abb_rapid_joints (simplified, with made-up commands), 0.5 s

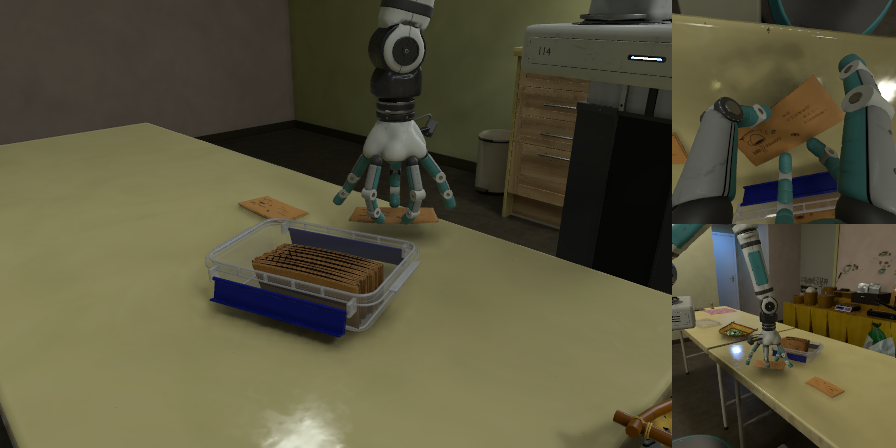R joints 10 38 127 0 15 -68, 445 -69 49, 0 0 -100, 55 84 0, 61, tips 0 -37 146, 93 -30 143, 22 33 146, -21 33 147, -97 -32 142. Torso joints 712. Camera 875 628 357, -39 -84 -38, -90 43 -3
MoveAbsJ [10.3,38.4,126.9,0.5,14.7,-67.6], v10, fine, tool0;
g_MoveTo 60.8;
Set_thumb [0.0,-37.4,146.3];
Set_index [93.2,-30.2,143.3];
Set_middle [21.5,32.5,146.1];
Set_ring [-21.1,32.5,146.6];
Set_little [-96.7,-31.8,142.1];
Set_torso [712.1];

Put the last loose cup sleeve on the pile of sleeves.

MoveAbsJ [20.5,43.6,110.4,0.5,25.6,-58.7], v300, fine, tool0;
g_MoveTo 46.3;
Set_thumb [0.0,-30.0,143.9];
Set_index [89.2,-29.2,145.3];
Set_middle [19.5,26.7,144.5];
Set_ring [-19.1,26.0,144.1];
Set_little [-99.7,-32.8,139.9];
